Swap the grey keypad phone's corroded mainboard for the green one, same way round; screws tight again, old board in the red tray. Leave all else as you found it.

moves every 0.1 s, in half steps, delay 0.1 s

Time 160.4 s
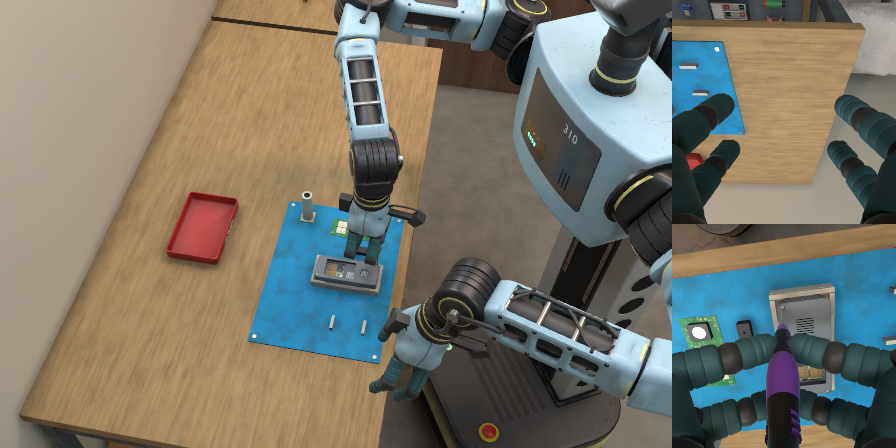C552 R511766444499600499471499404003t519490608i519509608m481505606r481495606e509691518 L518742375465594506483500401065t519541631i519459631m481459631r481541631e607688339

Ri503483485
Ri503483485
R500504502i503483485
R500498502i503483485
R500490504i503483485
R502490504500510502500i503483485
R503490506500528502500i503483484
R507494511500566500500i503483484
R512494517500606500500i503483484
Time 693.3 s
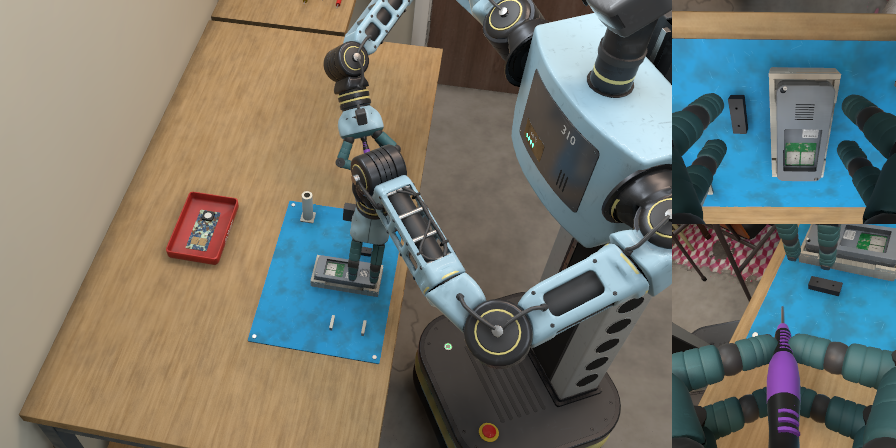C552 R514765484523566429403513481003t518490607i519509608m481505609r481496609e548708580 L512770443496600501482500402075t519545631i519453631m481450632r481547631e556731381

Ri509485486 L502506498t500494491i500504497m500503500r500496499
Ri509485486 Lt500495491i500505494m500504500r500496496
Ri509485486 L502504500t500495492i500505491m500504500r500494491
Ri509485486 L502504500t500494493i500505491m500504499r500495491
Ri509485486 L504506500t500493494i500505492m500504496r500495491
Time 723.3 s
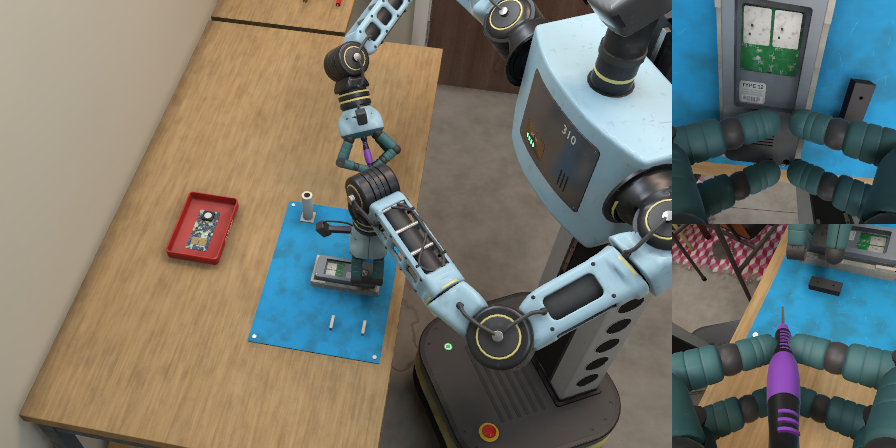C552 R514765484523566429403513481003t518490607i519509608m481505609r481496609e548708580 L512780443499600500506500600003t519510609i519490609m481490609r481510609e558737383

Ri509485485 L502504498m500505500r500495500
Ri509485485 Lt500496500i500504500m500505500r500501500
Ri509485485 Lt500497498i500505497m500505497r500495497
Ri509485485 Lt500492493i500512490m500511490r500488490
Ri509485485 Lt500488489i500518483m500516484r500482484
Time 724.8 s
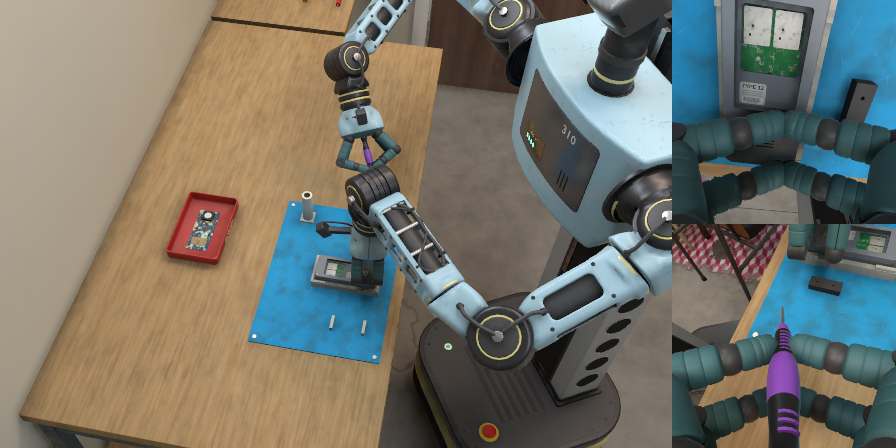C552 R514765484523566429403513481003t518490607i519509608m481505609r481496609e548708580 L512781442500600500506500600000t519505607i519495608m481495607r481505607e558737382

Ri509485485 Lt500500499i500501498m500501498r500498498
Ri509485486 Lt500498499i500504497m500504497r500496497
Ri509485486 Lt500493495i500511491m500511491r500489491
Ri509485486 Lt500490491i500515486m500515486r500485486
Ri509485486 L502504500t500490492m500515487
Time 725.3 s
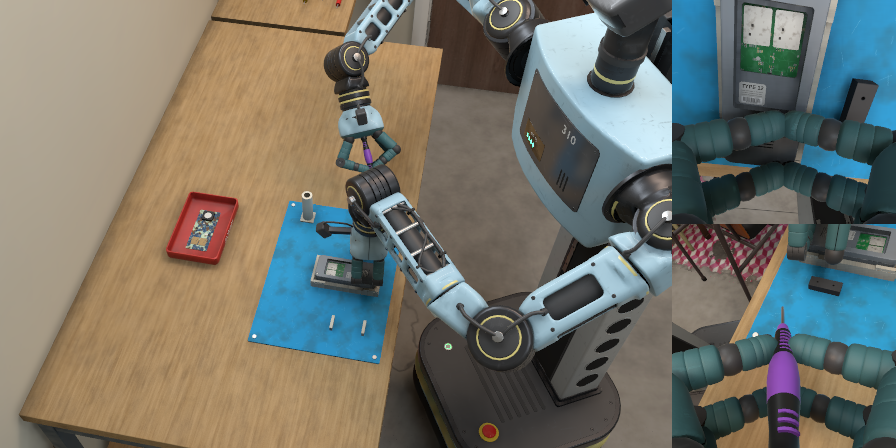C552 R514765484523566429403513481003t518490607i519509608m481505609r481496609e548708580 L512781442499600500506500600000t519505607i519495607m481495607r481505607e558737382

Ri509485486 L502506498500500502500i500515487r500485487
Ri509485486 L502508498
Ri509485486 L502510498500500504500
Ri509485486 L502512498t500490493i500515487m500515487r500484487e501498494
Ri509485486 L502514498
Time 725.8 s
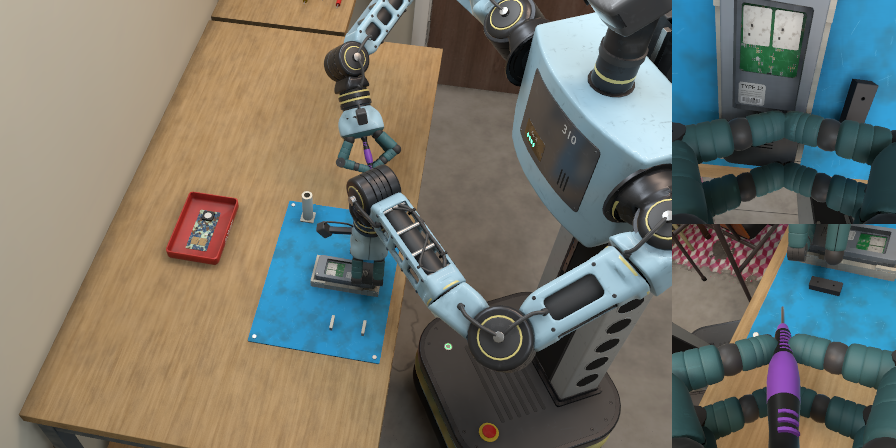C552 R514765484523566429403513481003t518490607i519509608m481505609r481496609e548708580 L512781443498600500506500600000t519505607i519495607m481495606r481505606e558737382

Ri509485486
Ri509485486
Ri509485486 L502514498m500515488
Ri509485486
Ri509485486
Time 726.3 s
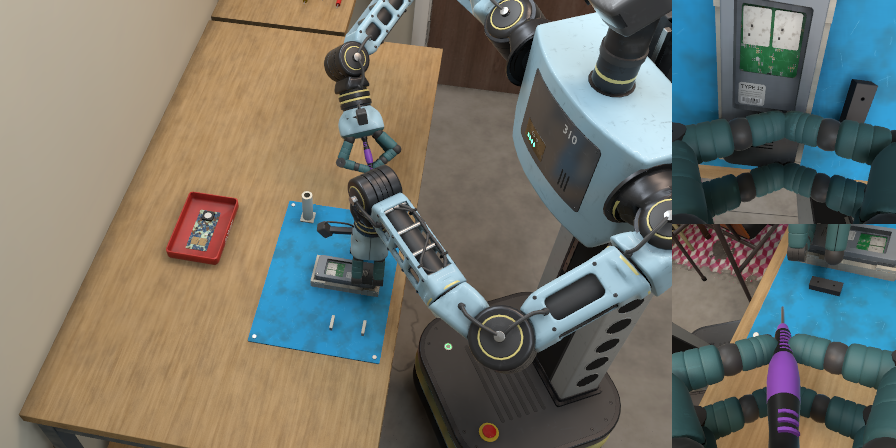C552 R514765484523566429403513481003t518490607i519509608m481505609r481496609e548708580 L512781443498600500506500600000t519505607i519495607m481495606r481505606e558737382

Ri509485486
Ri509485486
Ri509485486
Ri509485486
Ri509485486
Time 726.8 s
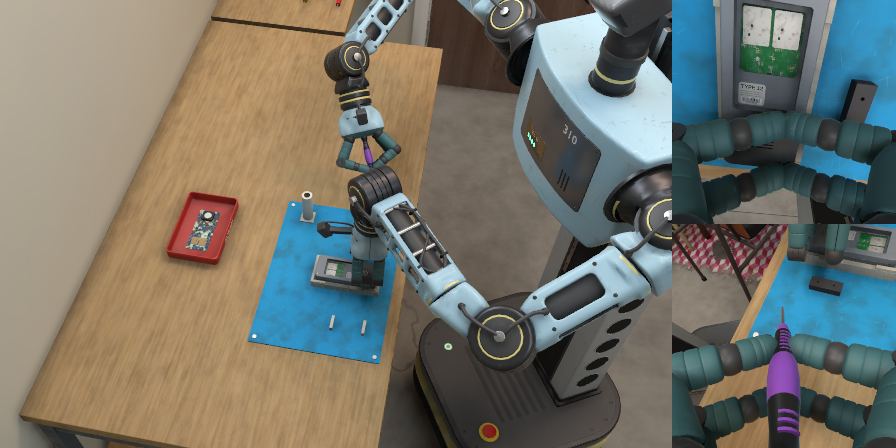C552 R514765484523566429403513481003t518490607i519509608m481505609r481496609e548708580 L512781443498600500506500600000t519505607i519495607m481495606r481505606e558737382

Ri509485486 L502514498500500498500
Ri509485486 L502514498500500496500
Ri509485486
Ri509485486 L502512498500500496500
Ri509485486 L502512498500500496500
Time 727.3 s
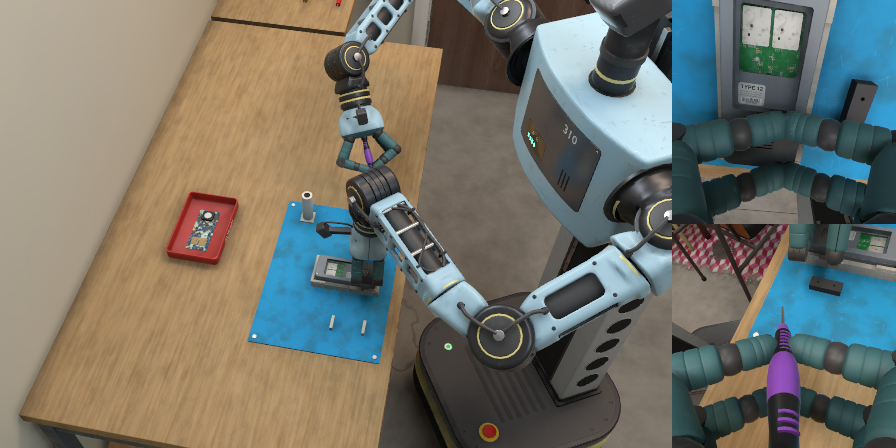C552 R514765484523566429403512481003t518490607i519509608m481505609r481496609e548708580 L512781443499600500506500600000t519505606i519495606m481495606r481505606e558736382

Ri509485486 L502512498499500494500
Ri509485486
Ri509485486 L502510498499500494500
Ri509485486
Ri509485486 L502510498499500494500
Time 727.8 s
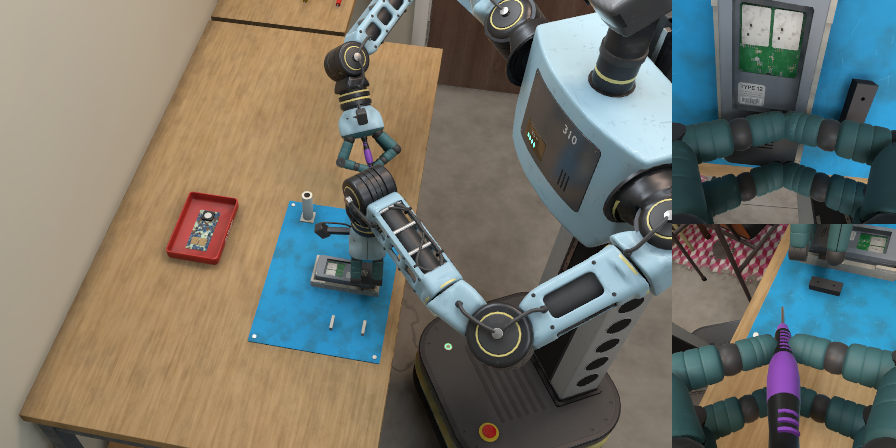C552 R514765484523566429403513481003t518490607i519509608m481505609r481496609e548708580 L512781443502600500506500600000t519505606i519496606m481495607r481504607e557736383

Ri509485486
Ri509485486
Ri509485486 L502510498500500496500
Ri509485486
Ri509485486
Ri509485486 Lm500515486
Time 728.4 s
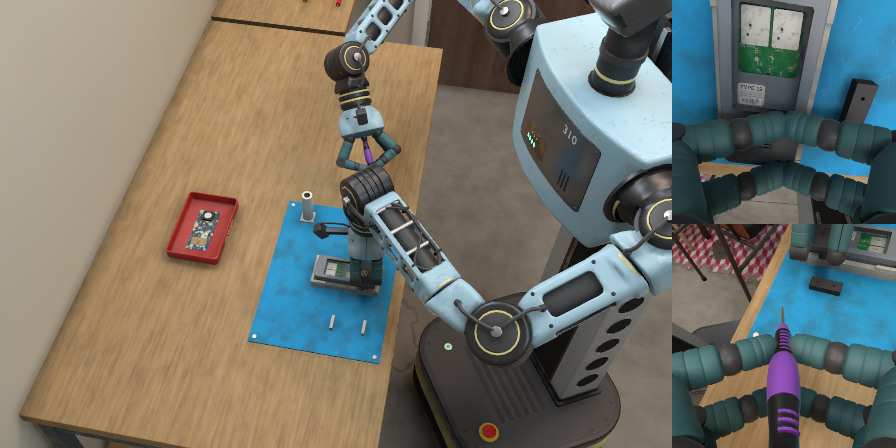C552 R514765484523566429403512481003t518490607i519509608m481505609r481496609e548708580 L512781443504600500506500600000t519505606i519496606m481495607r481504607e557736383

Ri509485486
Ri509485486
Ri509485486
Ri509485486
Ri509485486
Ri509485486
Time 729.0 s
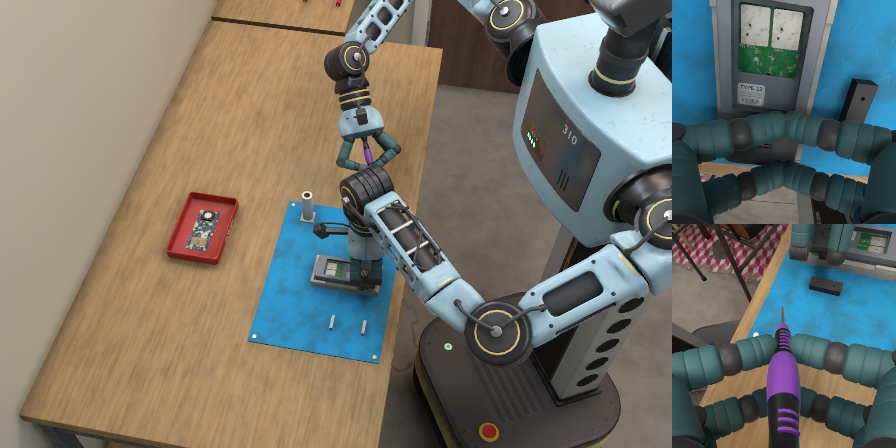C552 R514765484523566429403513481003t518490607i519509608m481505609r481496609e548708580 L512781443504600500506500600000t519505606i519496606m481495607r481505607e557736383

Ri509485486 L504510498500500496500
Ri509485486
Ri509485486 L504510498499500494500
Ri509485486
Ri509485486
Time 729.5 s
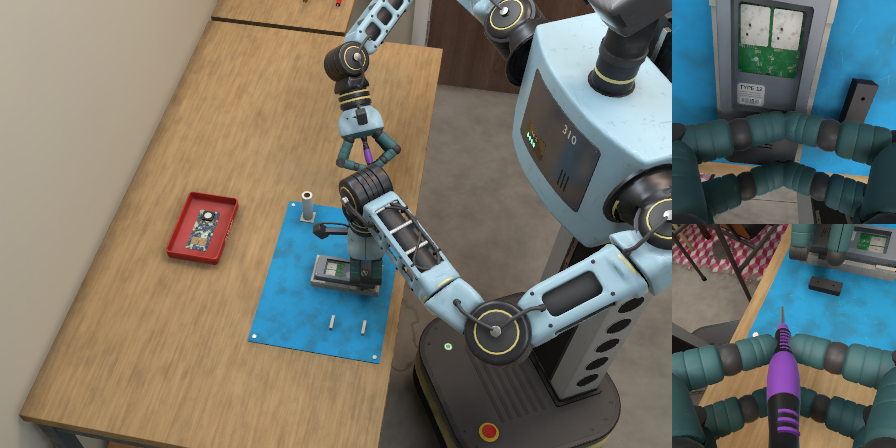C552 R514765484523566429403513481003t518490607i519509608m481505609r481496609e548708580 L512781443505600500506500600000t519505606i519495606m481495607r481504607e557736384

Ri509485486
Ri509485486 L502510498500500496500
Ri509485486
Ri509485486
Ri509485486
Ri509485486
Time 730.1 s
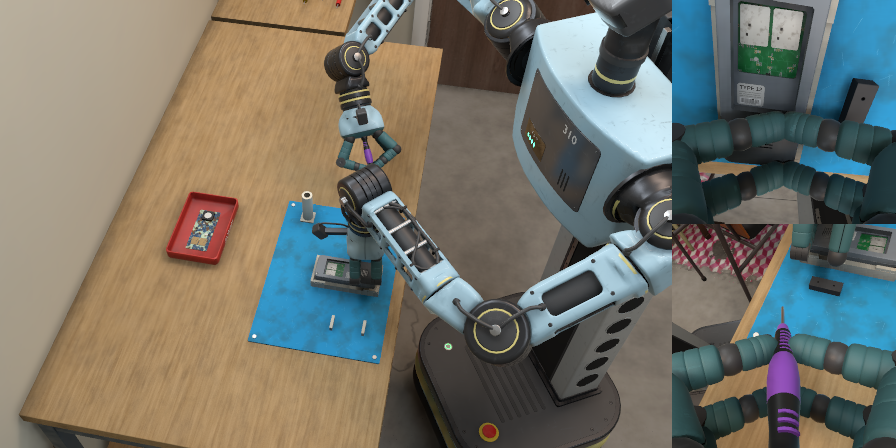C552 R514765484523566429403512481003t518490607i519509608m481505609r481496609e548708580 L512781443505600500506500600000t519505606i519495606m481495607r481504608e557736384

Ri509485486
Ri509485486
Ri509485486
Ri509485486 L504510498500500496500
Ri509485486 L504510498499500494500
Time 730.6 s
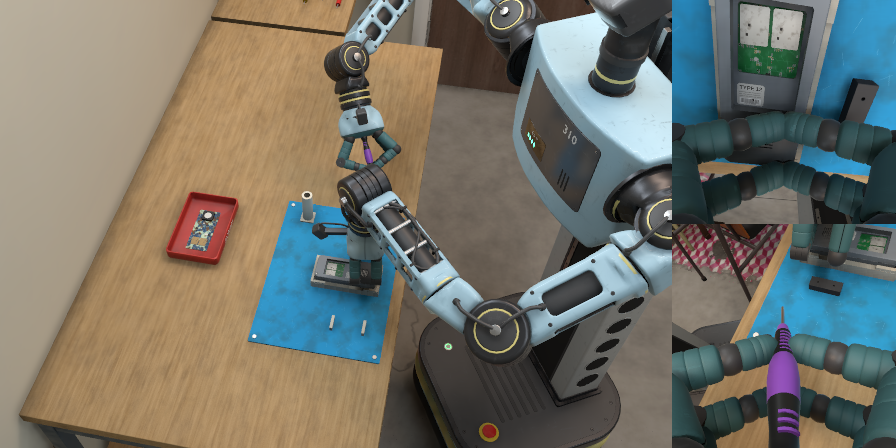C552 R514765484523566429403513481003t518490607i519509608m481505609r481496609e548708580 L512781443505600500506500600000t519505606i519495606m481495607r481504608e557736384

Ri509485486
Ri509485486 L502510498499500494500
Ri509485486
Ri509485486
Ri509485486
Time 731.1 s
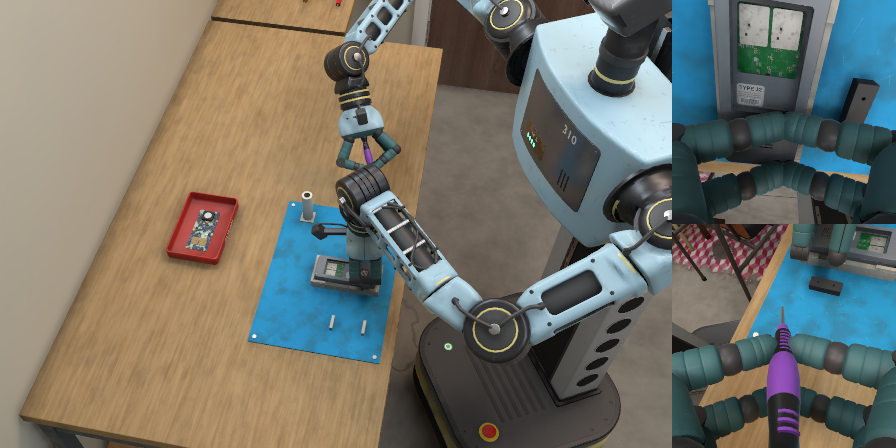C552 R514765484523566429403512481003t518490607i519509608m481505609r481496609e548708580 L512781443507600500506500600000t519504606i519495606m481495608r481504608e557736384

Ri509485486
Ri509485486
Ri509485486
Ri509485486
Ri509485486
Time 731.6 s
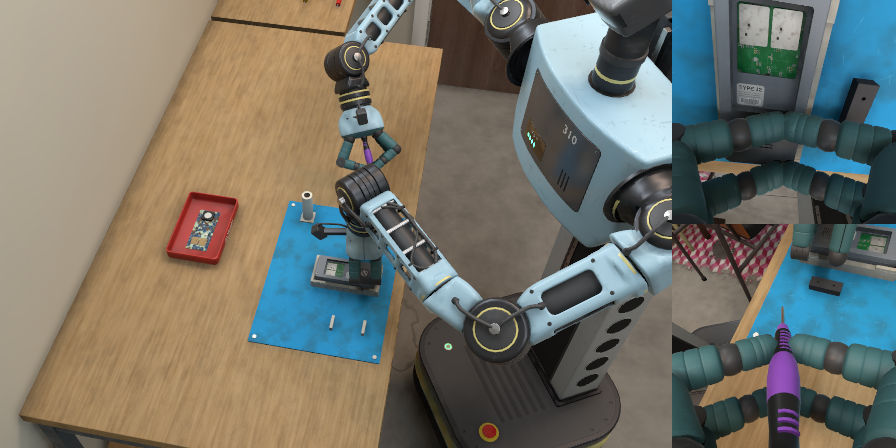C552 R514765484523566429403513481003t518490607i519509608m481505609r481496609e548708580 L512781443507600500506500600000t519504606i519495606m481495608r481504608e556736385

Ri509485486 L504510498500500496500
Ri509485486
Ri509485486 L504508498499500494500
Ri509485486
Ri509485486 L502508498499500494500
